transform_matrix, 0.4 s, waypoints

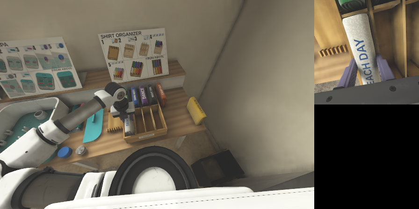R 565 144 115, 0 -1 -100, 17 -99 1, 39. Base. Camera 245 -5 643, 62 -4 -78, -7 -100 0
matrix: 0.985 0.172 0.003 0.565 0.172 -0.985 -0.005 0.144 0.002 0.006 -1.000 0.115; gripper: 0.039
base: 0.000 0.000 0.000

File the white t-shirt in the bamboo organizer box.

matrix: 0.985 0.172 0.004 0.565 0.172 -0.985 -0.005 0.143 0.003 0.006 -1.000 0.105; gripper: 0.050
